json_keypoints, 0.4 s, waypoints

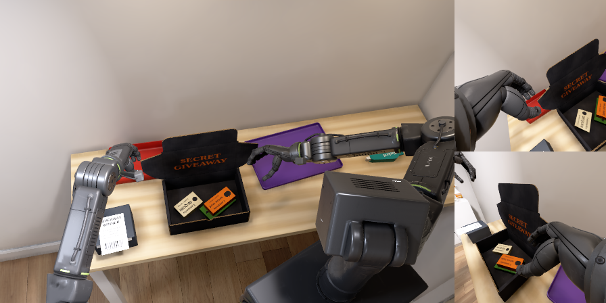R 462 -171 988, -3 69 -72, 99 12 8, 51, tips 12 7 105, 18 71 106, 3 71 106, -10 72 102, -23 73 92. L 579 144 1115, 0 -32 -95, -89 44 -15, 24, tips 13 -21 105, 18 -58 105, 3 -57 105, -10 -58 102, -23 -60 92. Base. Camera -7 291 2054, 45 -33 -83, -54 -84 4
{"right": {"points": [465.5, -253.4, 1075.0, 427.1, -174.8, 985.4, 497.6, -166.5, 990.8], "thumb": [12.3, 7.5, 104.6], "index": [17.8, 71.4, 105.6], "middle": [2.8, 71.1, 105.7], "ring": [-10.4, 71.7, 102.0], "little": [-23.1, 73.4, 91.8]}, "left": {"points": [579.3, 182.3, 1228.3, 559.9, 153.4, 1111.4, 599.0, 134.1, 1118.0], "thumb": [12.6, -20.9, 104.7], "index": [17.6, -57.7, 105.4], "middle": [3.4, -57.3, 105.3], "ring": [-10.4, -58.3, 102.2], "little": [-22.9, -59.9, 91.9]}, "base": [0.0, 0.0, 0.000]}

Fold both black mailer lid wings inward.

{"right": {"points": [469.9, -324.1, 1079.4, 466.7, -217.9, 1013.2, 534.8, -238.5, 1015.1], "thumb": [12.2, 7.6, 104.6], "index": [17.7, 71.7, 105.6], "middle": [2.9, 71.0, 105.7], "ring": [-10.4, 71.8, 102.0]}, "left": {"points": [680.2, 207.5, 1122.2, 635.6, 136.2, 1033.8, 677.7, 123.1, 1034.1], "thumb": [12.7, -20.9, 104.7], "index": [17.6, -57.6, 105.1], "middle": [3.4, -56.9, 104.9], "ring": [-10.4, -58.3, 102.3], "little": [-22.8, -60.0, 91.8]}, "base": [0.0, -0.1, 0.000]}
